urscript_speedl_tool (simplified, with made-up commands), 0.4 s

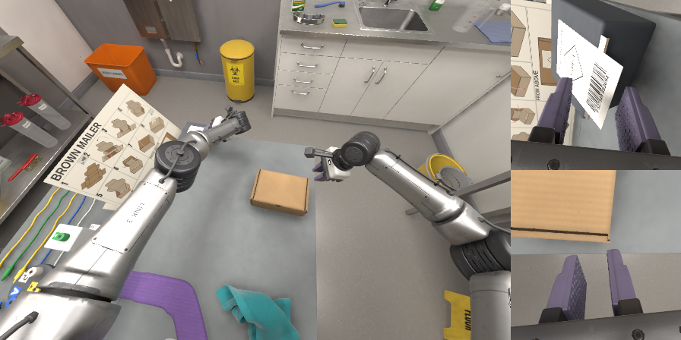R 223 543 288, -30 95 7, -2 -8 100, 24. L -199 605 521, -80 57 17, 56 82 -12, 44. Base. Camera 693, 0 87 49, 100 0 0

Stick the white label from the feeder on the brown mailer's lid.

right: speedl(in_tool([0.000, 0.000, 0.000, 0.00, 0.00, 0.00]), a=5)
right: rq_move(190)
left: speedl(in_tool([0.000, 0.000, 0.001, 0.00, 0.00, 0.00]), a=5)
left: rq_move(243)
set_base([0.000, 0.000, 0.000])
